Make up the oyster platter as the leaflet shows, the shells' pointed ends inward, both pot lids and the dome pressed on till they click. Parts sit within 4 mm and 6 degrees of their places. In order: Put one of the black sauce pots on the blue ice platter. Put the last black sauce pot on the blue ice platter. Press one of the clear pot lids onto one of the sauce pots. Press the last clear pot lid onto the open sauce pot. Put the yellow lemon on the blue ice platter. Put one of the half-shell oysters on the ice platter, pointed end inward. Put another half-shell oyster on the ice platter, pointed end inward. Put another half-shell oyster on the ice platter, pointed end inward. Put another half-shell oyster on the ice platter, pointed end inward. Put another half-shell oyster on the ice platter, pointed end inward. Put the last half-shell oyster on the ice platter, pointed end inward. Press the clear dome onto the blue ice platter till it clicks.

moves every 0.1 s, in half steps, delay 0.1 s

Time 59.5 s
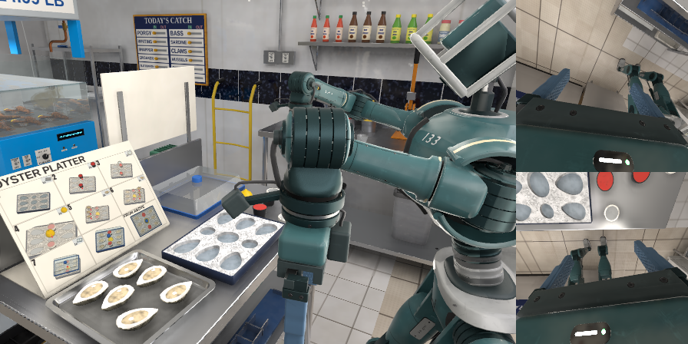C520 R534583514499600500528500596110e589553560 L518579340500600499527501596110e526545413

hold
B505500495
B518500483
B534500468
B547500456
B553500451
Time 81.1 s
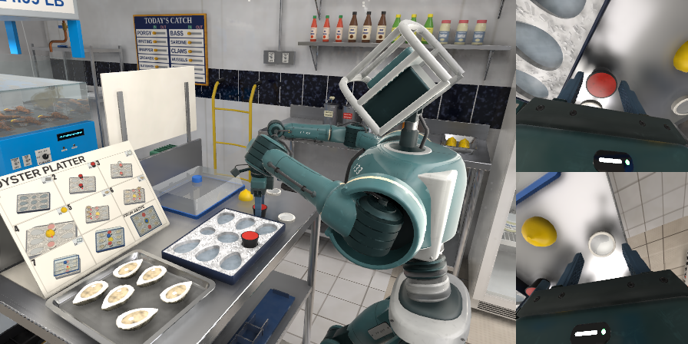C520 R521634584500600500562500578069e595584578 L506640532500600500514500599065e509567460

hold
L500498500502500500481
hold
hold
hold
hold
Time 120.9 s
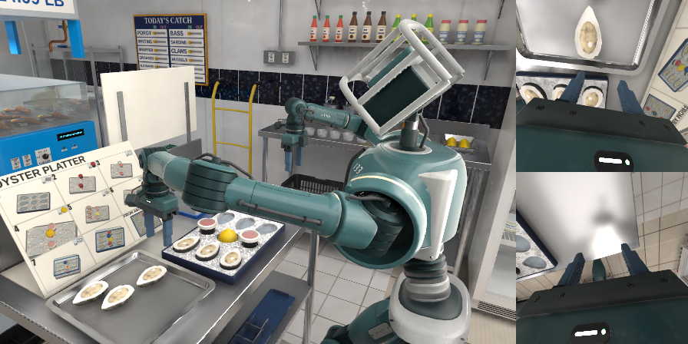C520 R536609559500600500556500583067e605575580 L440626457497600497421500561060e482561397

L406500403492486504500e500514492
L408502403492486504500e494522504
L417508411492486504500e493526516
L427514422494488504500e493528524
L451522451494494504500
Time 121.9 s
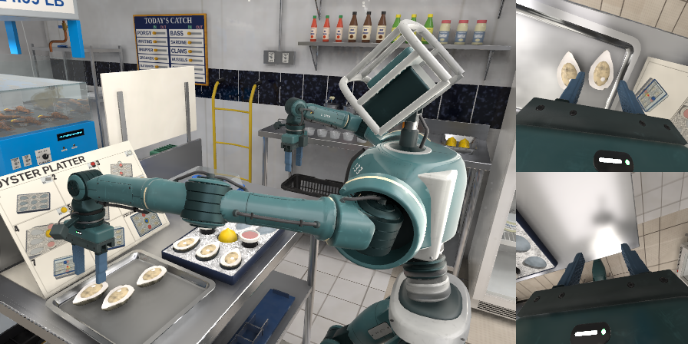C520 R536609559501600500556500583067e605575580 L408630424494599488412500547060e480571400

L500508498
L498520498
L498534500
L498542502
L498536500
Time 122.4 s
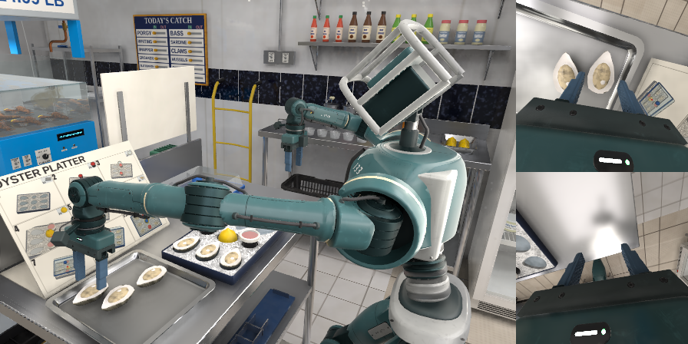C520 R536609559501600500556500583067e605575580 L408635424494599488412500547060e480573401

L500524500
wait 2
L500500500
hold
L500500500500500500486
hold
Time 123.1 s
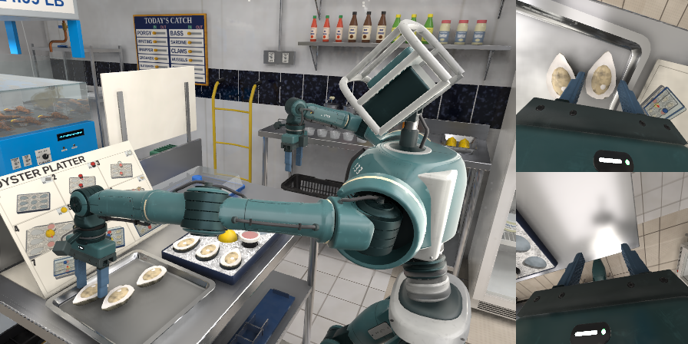C520 R536609559501600500556500583067e605575580 L408640424493599488412500547060e480575401

hold
hold
L500498500
L500482500
L502460502
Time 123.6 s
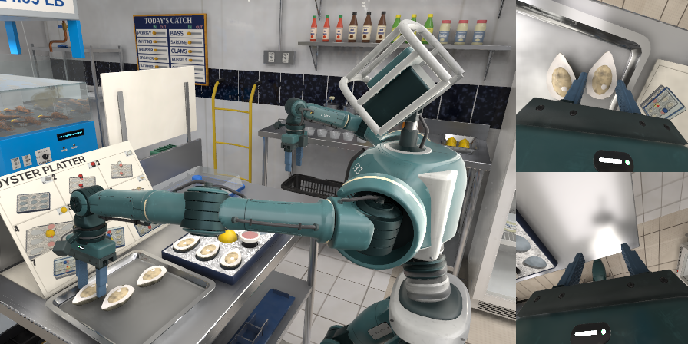C520 R536609559501600500556500583067e605575580 L408639424494599487412500547052e480575401

L509432514500498500500
L522416529500496500500
L546426559500494500500
L565450586500492500500
L576474602500492500500
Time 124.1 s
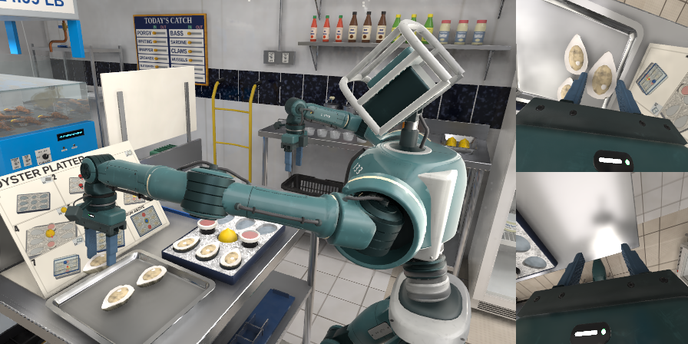C520 R536609559501600500556500583067e605575580 L415622433494599487410500544052e481566399

L580490605500492500500
L582498605500494498500e506478540
L582500607500494498500e509480550
L580500607500492500500e509486558
L580500607500492500500e512492563
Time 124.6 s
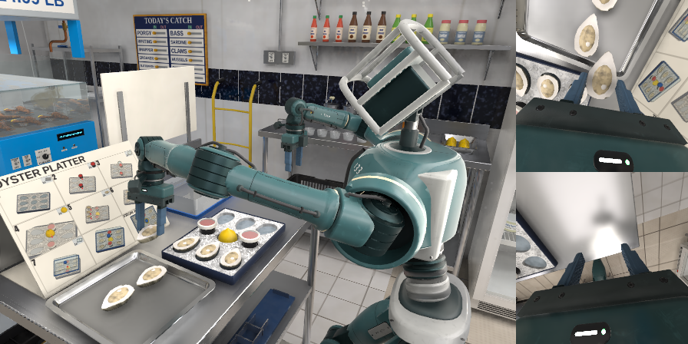C520 R536609559501600500556500583067e605575580 L436620462494599487407500537052e483559407

L580500605502492500500e514494569
L580500605502492500500e518498575
L580500607500494500500e525502583
L580502607500494500500e531506588
L580502607500492500500e539510590
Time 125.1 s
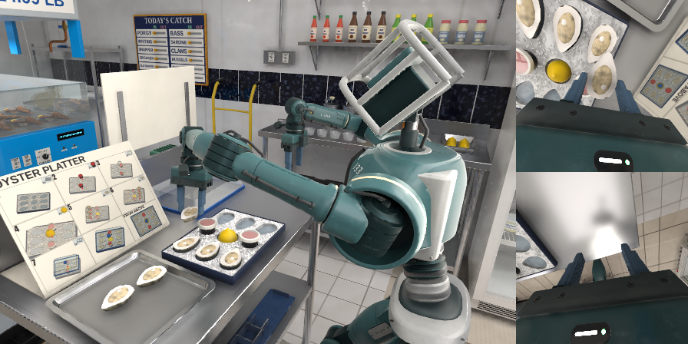C520 R536609559501600500556500583067e605575580 L458620490495599486405500531052e488558427

L578504604500492500500e545518591
L574512596500494500500e551522587
L563524584502494500500
L539532554502496500500
L517534523
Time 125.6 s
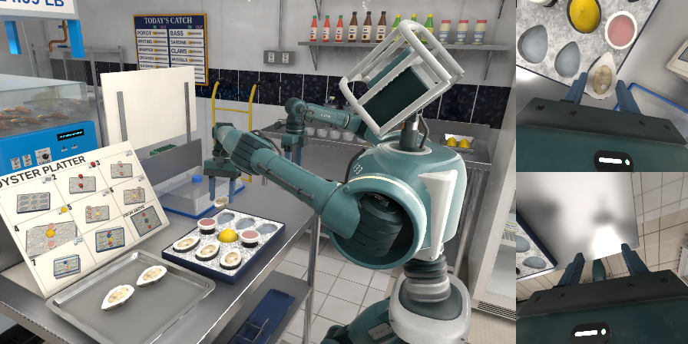C520 R536609560501600500556500583067e605575580 L475623514496599486403500525052e500563450

L502522506
L500508500
hold
hold
L500508500
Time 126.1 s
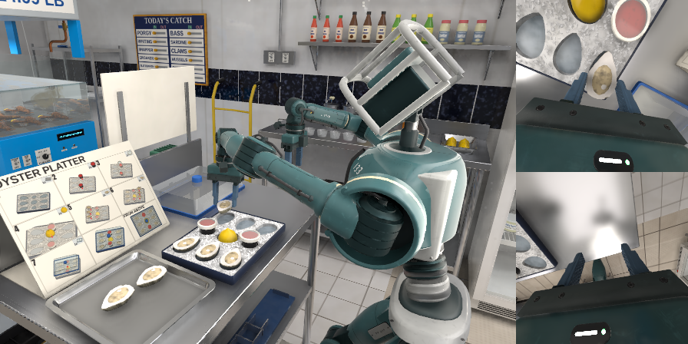C520 R536609559501600500556500583067e605575580 L477628517496599487403500524052e501566453

L500520500
L500534500
L500540500
L500534500500502500500
L500522500500502500514
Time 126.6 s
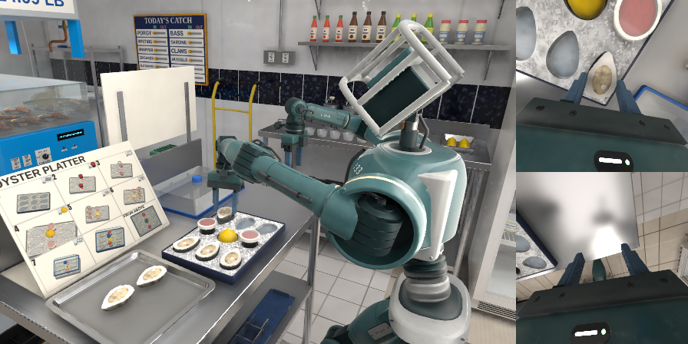C520 R536609559501600500556500583067e605575580 L477635517496599486403500525052e501569453

L500510500500500500511
hold
hold
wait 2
L500482500
L496464494
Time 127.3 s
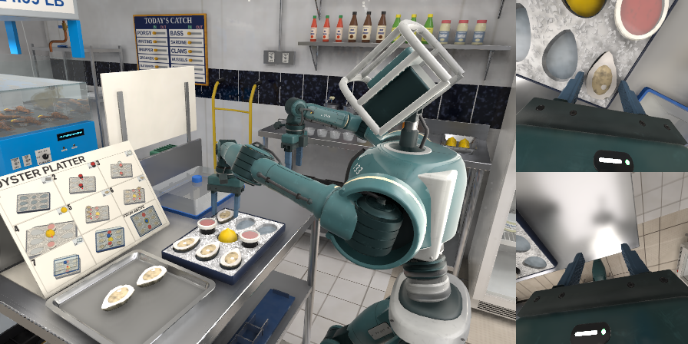C520 R536609559501600500556500583067e605575580 L477637517496599486403500525063e501571453

L480450467502502500500
L462452434
L446466405504504498500
L439484389504504498500
L437494382504504498500e453474383
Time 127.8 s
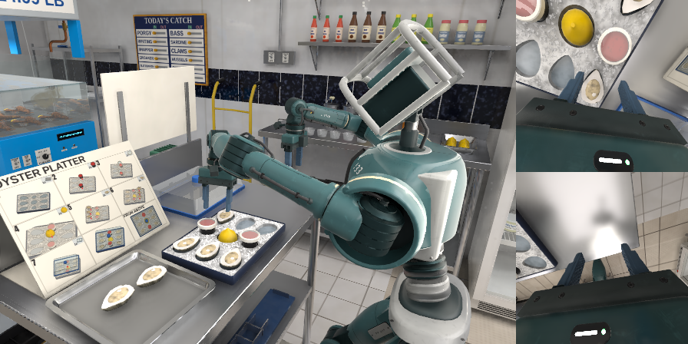C520 R536609559500600500556500583067e605575580 L472627508496599488403500526063e493562440

L437498383504504498500e465482388
L435500384504506498500e475490387
L435500384504506498500e482498393
L435500382504504498500e488504397
L437500382504504498500e494508404
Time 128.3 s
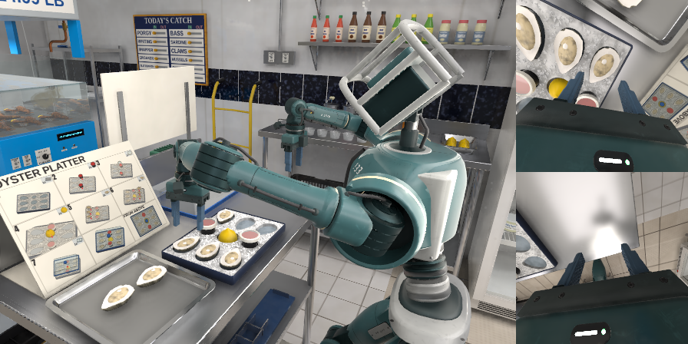C520 R536609560501600500556500583067e605575580 L453626473497600493405500531063e484558409

L435500384504504498500e501510412
L435500384504504498500
L435500384504504498500
L437502383504504498500
L442506393504504500500
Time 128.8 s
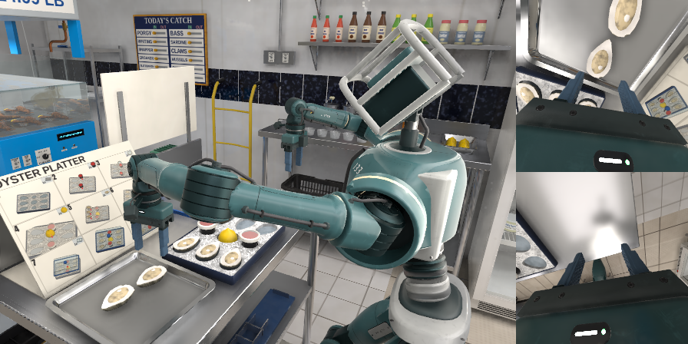C520 R536609559500600500556500583067e605575580 L436626441499600497406500535063e484561386

L448512407502504500500
L466522436
L482526467500502500500
L493518488
L498506496500500500500
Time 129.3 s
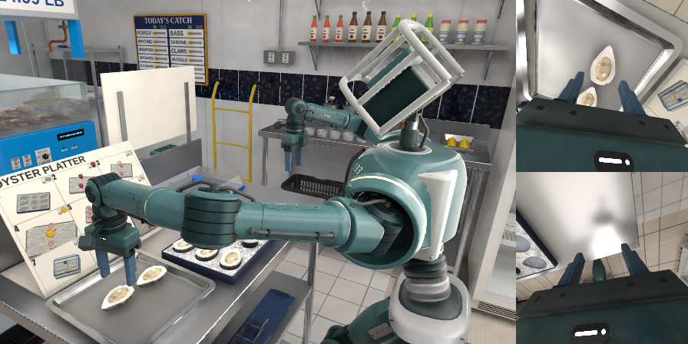C520 R536609559501600500556500583067e605575580 L426630421500600500407500538063e485566376

hold
hold
L500510502
L500520504
L500534504e496508506
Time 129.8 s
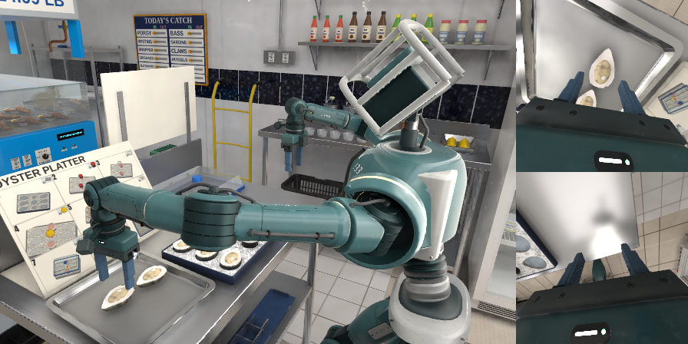C520 R536609559501600500556500583067e605575580 L425632420500600500407500538063e485567376

L498540502e498506506
L498534502e498510504
L500522500
L500512500
hold
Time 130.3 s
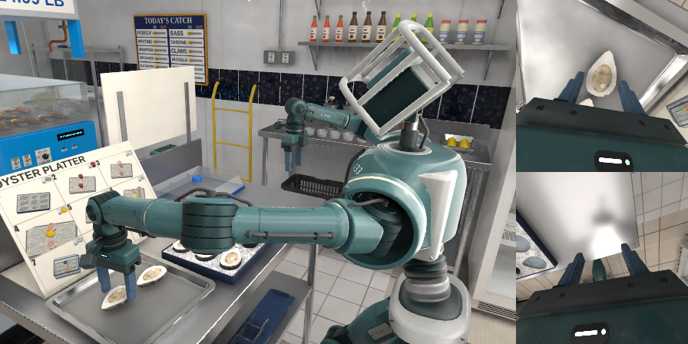C520 R536609559501600500556500583067e605576580 L425640421500600500407500538063e484569378

hold
hold
L500500500500500500483
hold
hold
hold
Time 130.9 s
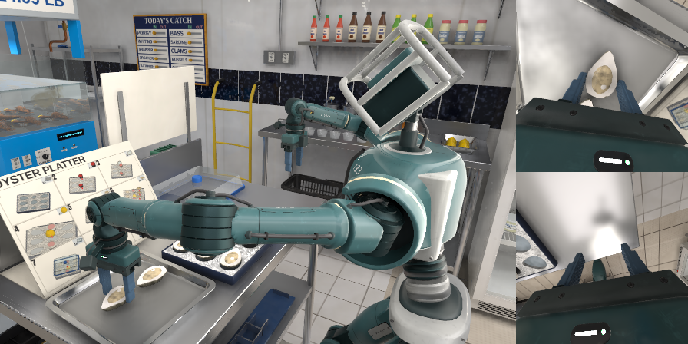C520 R536609559501600500556500583067e605576580 L425640421500600500407500538054e484570378

hold
hold
L502490500
L502470500
L509448514
L526430535500502500500
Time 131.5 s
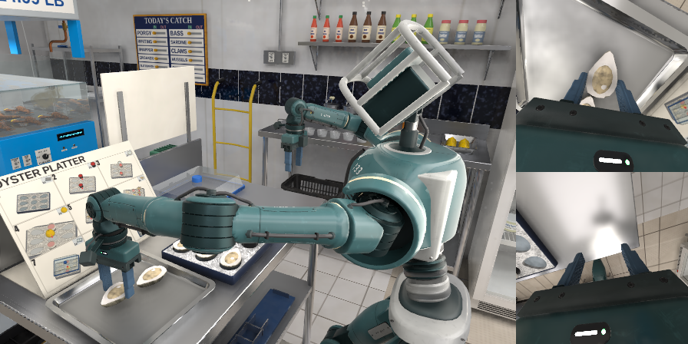C520 R536609559501600500556500583067e605576580 L425636421500600500407500538052e485569377

L550434561
L569456586500504500500
L580480603e498474530
L584494607500504498500e496474542
L586498607e495478550
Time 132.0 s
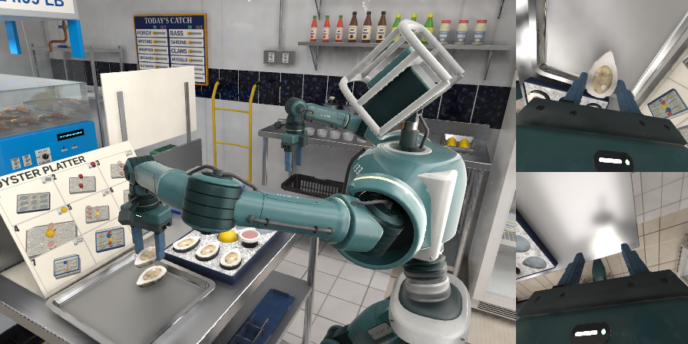C520 R536609559501600500556500583067e605575580 L441625442500600500408500540052e485561380

L586500607500504500500e494482560
L587500609e496484568
L587500609502504500500e498486576
L587500609e501488584
L586498607500504500500e505490590
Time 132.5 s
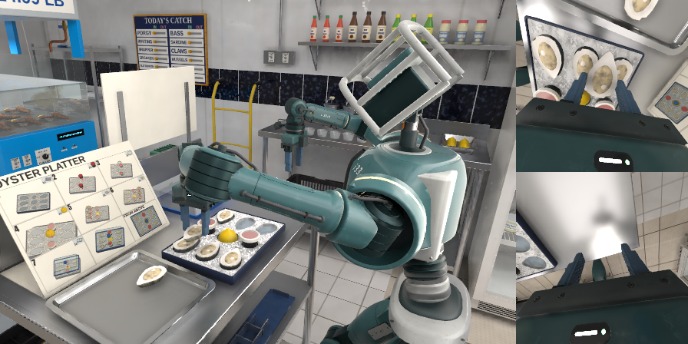C520 R536609560501600500556500583067e605576580 L464625471500600500410500543052e484556398

L586500607e514490595
L584500607500504500500
L582502605
L578506598502502498500
L561512577502502498500
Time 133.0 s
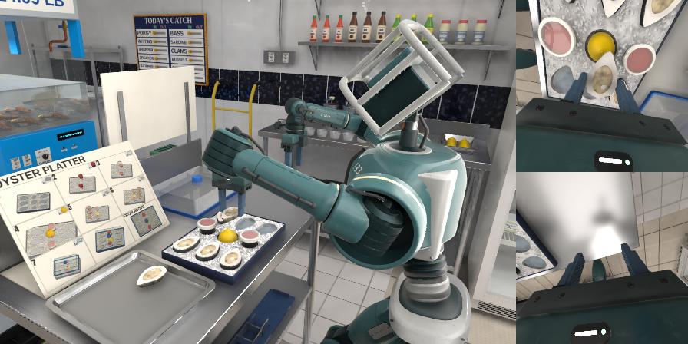C520 R536609560501600500556500583067e605575580 L487625500500600499411500546052e488554424

L537518548
L517516523
L506510508
hold
hold
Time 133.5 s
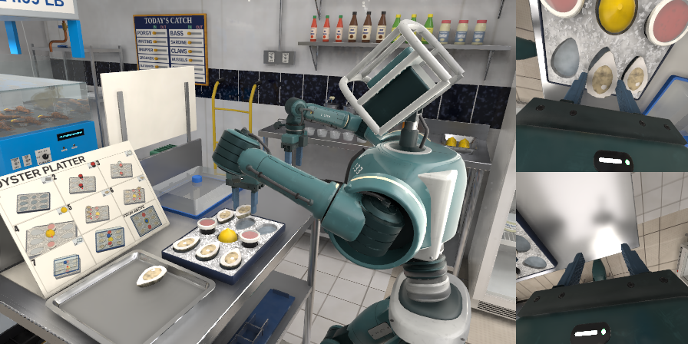C520 R536609559501600500556500583067e605575580 L494628509500600500411500546052e492557436

hold
L500508498500502502500
L502518498
L502530500500502500500
L502538500
L500534500
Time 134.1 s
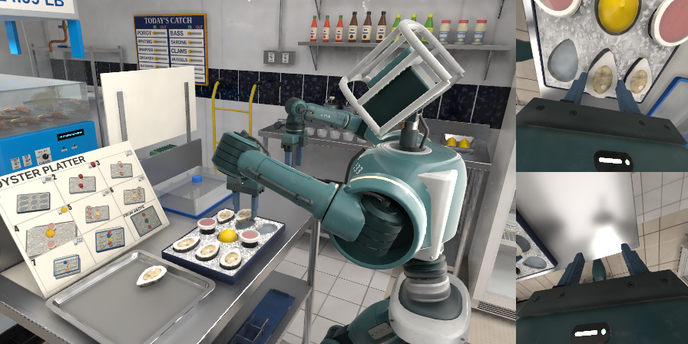C520 R536609559501600500556500583067e605575580 L494633509500600500412500547052e492559436

L500522500500500502515
L500510500500500500511
hold
hold
hold
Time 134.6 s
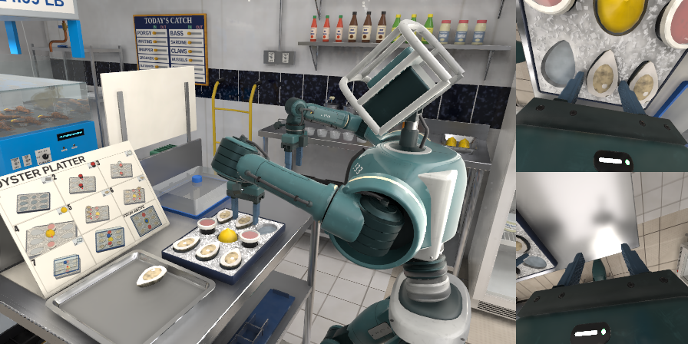C520 R536609559501600500556500583067e605575580 L494637509500600500412500548063e491562437

hold
L500484500
L496468496
L481452475e496468470
L461448452
L440460427500502500500
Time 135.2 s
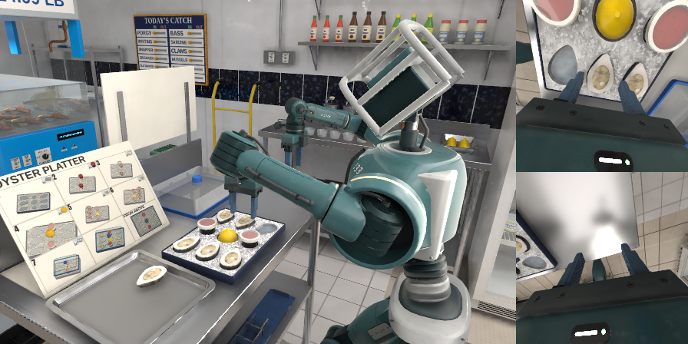C520 R536609560501600500556500583067e605575580 L491630505500600500412500548063e491558434

L427480412
L420492405500502500500
L418498403
L418500403e487504413
L420500403e493504418
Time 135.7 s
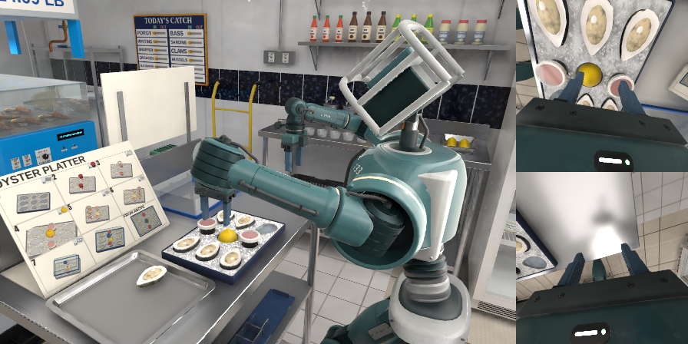C520 R536609559500600500556500583067e605576580 L472626481500600501413499549063e485556411

L420500405500502500500e498506424
L418500403
L418500403
L420504405498502500500
L427508414
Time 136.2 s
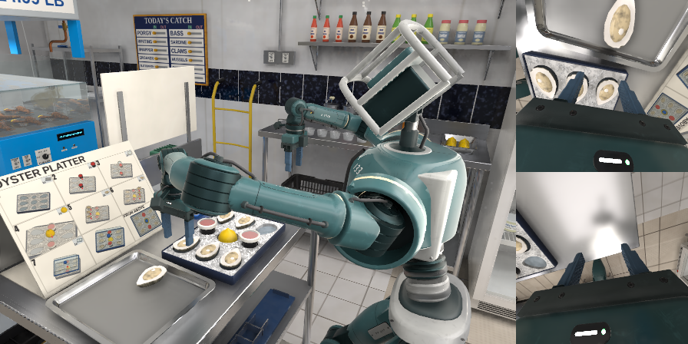C520 R536609559500600500556500583067e605575580 L452625458500600501413499550063e484559390

L438512428
L459520452
L479526475
L492518492
L498506498
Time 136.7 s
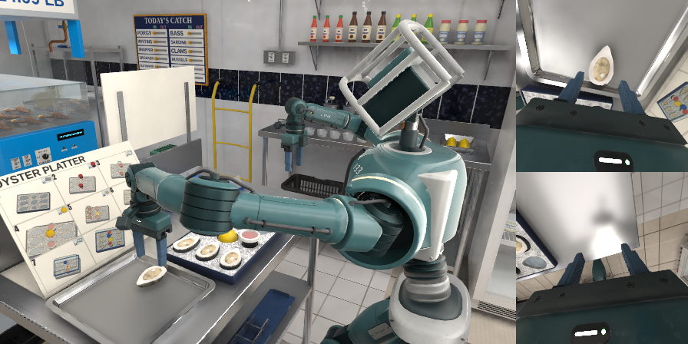C520 R536609559501600500556500583067e605575580 L439630441500600500414500551063e484564383

hold
hold
L502508500
L502520500e500500500
L502536498
L502542500
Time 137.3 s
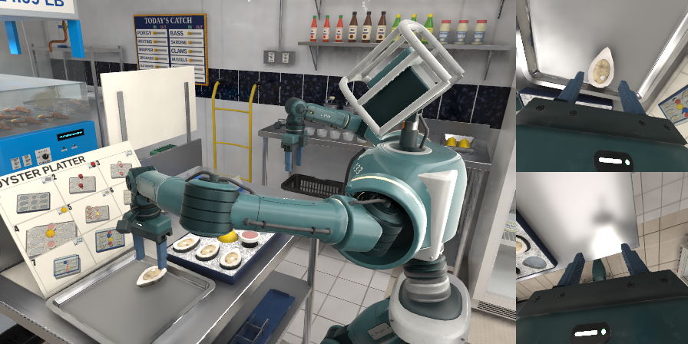C520 R536609559500600500556500583067e605575580 L439633441500600500414500550063e484564382

L502538500
L502524500
L500510500
hold
hold
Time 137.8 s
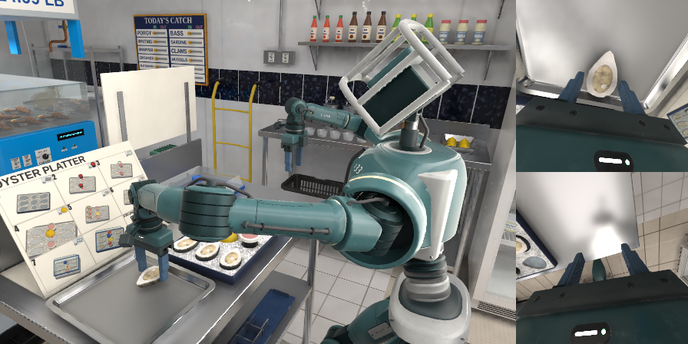C520 R536609559501600500556500583067e605575580 L439640441500600500414500551063e483567383

hold
L500500500500500500483
hold
hold
hold
hold
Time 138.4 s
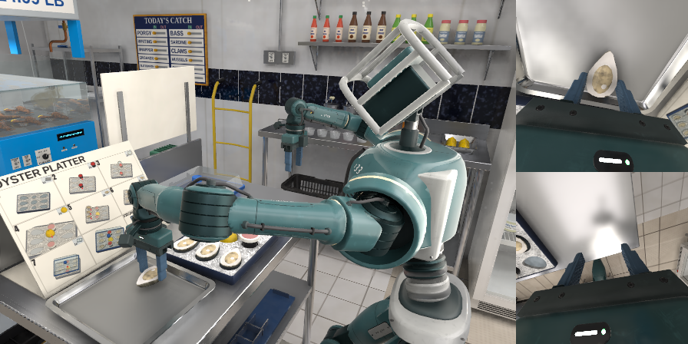C520 R536609559501600500556500583067e605575580 L439640441500600500414500551052e483567383

hold
R490500501502500502483 L500490500
R472502504504500506500 L502472500
R445504511507498512500 L509450512500502500500
R413504517511496519500 L524430533500504500500
R385506523518496525500e439496490 L546432561500506500500
R367506524520496529500e431492484 L565454588500508500500
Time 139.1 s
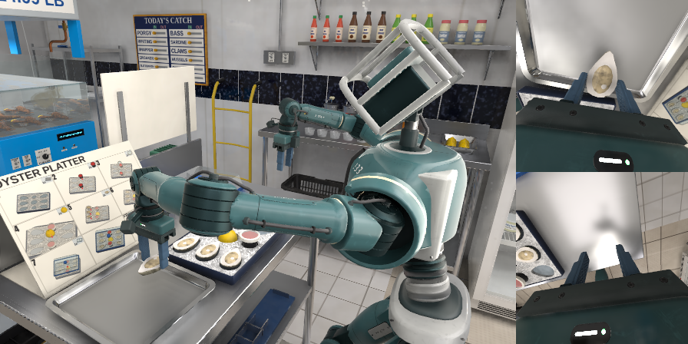C520 R525609562492600505555500583050e599575579 L441631444500600500414500552052e484563383

R359504526522496533500 L576478604500508500500e500472560
R355504527522496535500 L582494607500508500500e498478572
R355504527520496535500 L588498605500508500500e500482574
R357504526520494535500 L598502596500508498500e504486572
R357502526520494537500 L603500588500508500500
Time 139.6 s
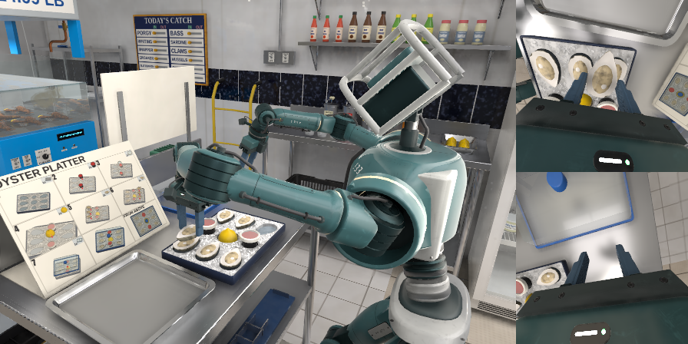C520 R488610568465591522552500585050e579575573 L461624470499600500418499558052e484556400

R357502524520496537500 L611500580502508500500
R363504522520496535500 L618500569502508500500
R375510521520496531500 L622500559500508500500
R405516518516496525500 L619502555500508500500e524482567
R444524509509498517500 L613506549500506498500e526486567
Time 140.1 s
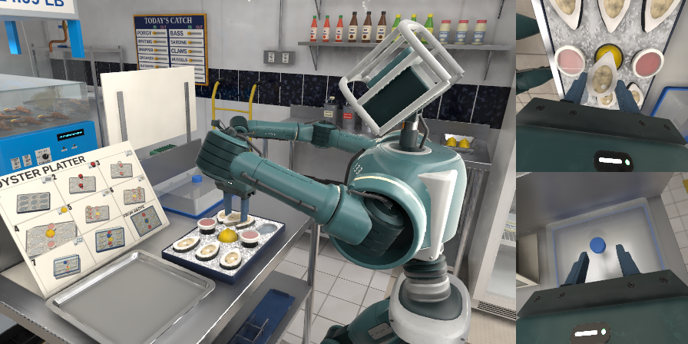C520 R452612574440572534549500587050e560580561 L491624491499600500423499564052e487553418

R474520506505498512500 L588512539500506498500e521496555
L556518525
R498502500 L527518512
hold
hold
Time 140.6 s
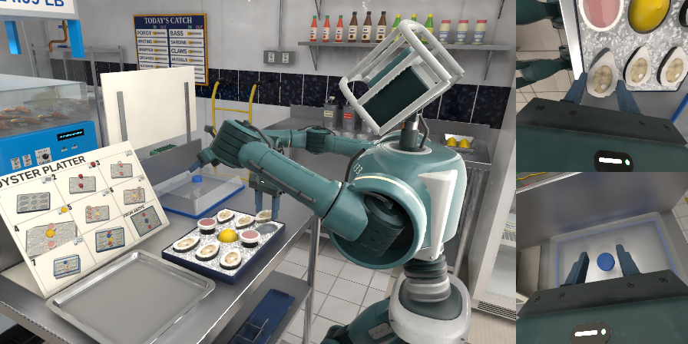C520 R445615576433565536547500588050e556583557 L511628500500600500426500567052e492552431

hold
hold
R502510502 L500508500
R502520502 L498520498500502500500
R502536500 L498532498
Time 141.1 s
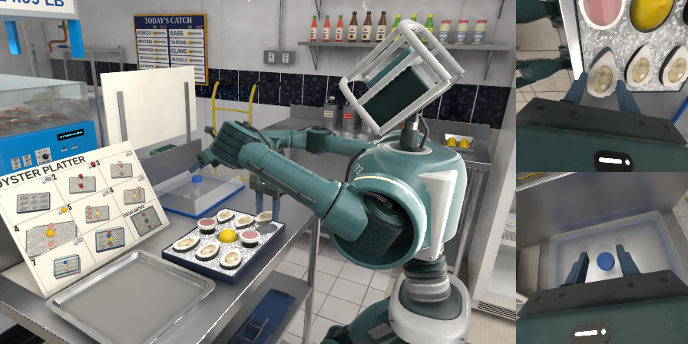C520 R445617576433565536547500588050e556583558 L512629500500600500426500567052e492552431

R502544500 L498538500
R502538500 L500532502
R502524500 L500522500500500500514
L500510500500500500511
R500502500
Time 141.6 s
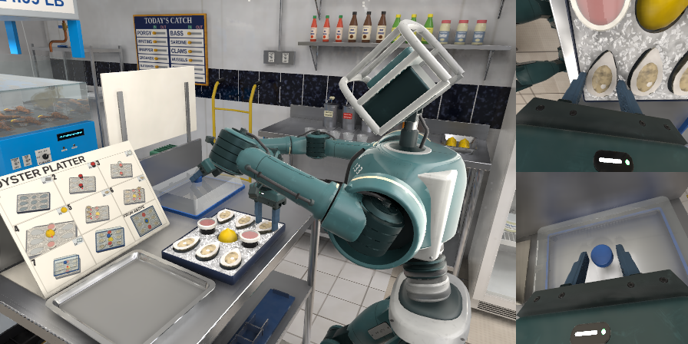C520 R445625576433565536547500588050e557587558 L511637500500600500426500567056e491556432

L500500500
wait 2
R500500498500500500477
hold
R500500500
hold
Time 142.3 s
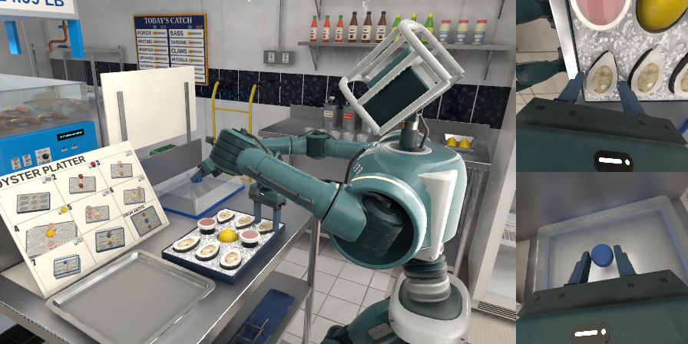C520 R445626576433565536547500588038e557588558 L511637500500600500426500568063e491556432

hold
hold
R500490500 L500490500
R500472500 L500474500
R504444500 L494450492
R514418497 L482426475
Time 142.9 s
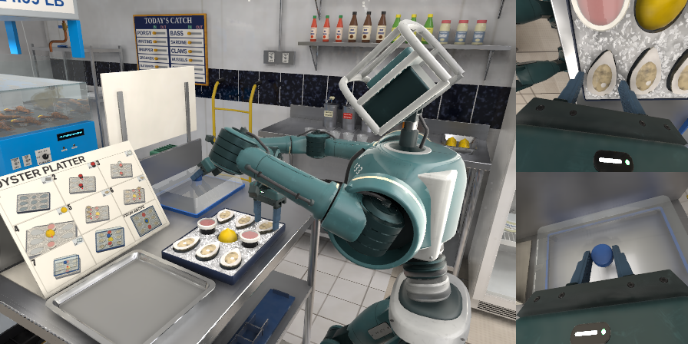C520 R445624576433565536547500588037e557586558 L511636500500600500426500568063e491555432

R535414488 L463422452500498500500e494458432
R563428480 L442438425500496500500
R587454475 L426462406
R598474470 L420478399500498500500
R602490468 L418488397500496500500e491506386
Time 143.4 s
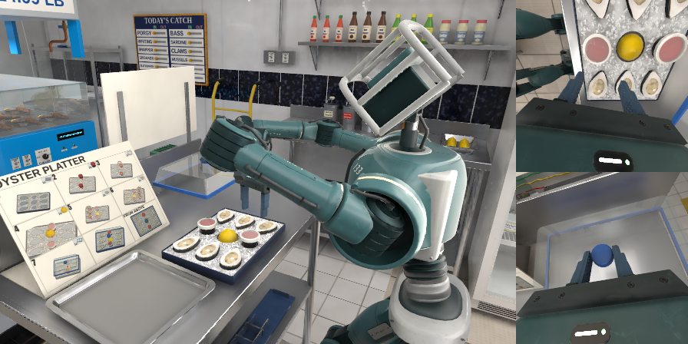C520 R458605572433565536547500588037e568578567 L499618484500600500425500566063e488548412

R604498468 L416490395
R604502470 L416490397498498500500
R604502470 L418490397498498500500
R604500468 L418490397498496500500e517518409
R604500466 L418490395
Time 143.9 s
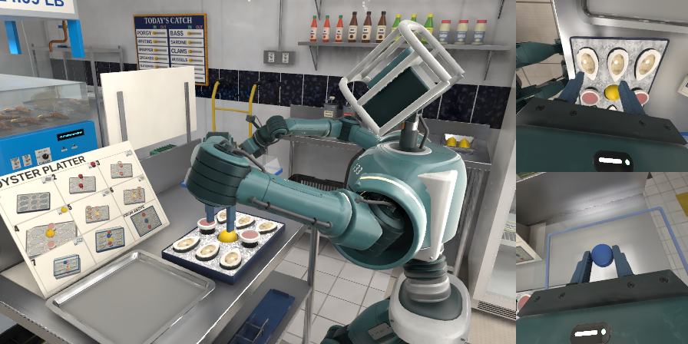C520 R485603564433565536547500588037e589577577 L478615457500600501423499564063e488552382

R600502458 L416490397500496502500
R591502445 L416490397
R566502424 L416490397498496500500e521518449
R531502406 L416490397e518514461
R496502398 L418490401498498500500e514514469
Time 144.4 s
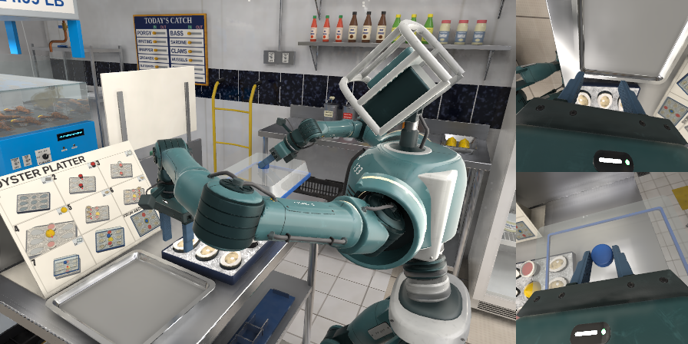C520 R509603550433565536547500588037e603577579 L456612429500600501421499562063e494559363

R468502398 L424492406498496502500e509512479
R454500403 L440494425
R448500405 L457494448
R446500405 L474496469500500500500
R446500405
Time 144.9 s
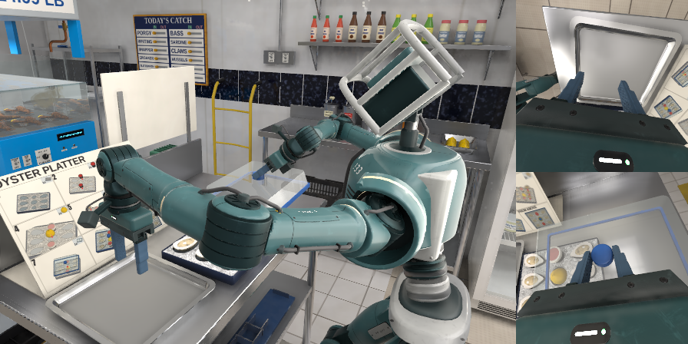C520 R502603524433565536548500588037e574574570 L439610407500600500420499560063e496562358

R446500405
R446500405
R446502407
R449506409
R457512424
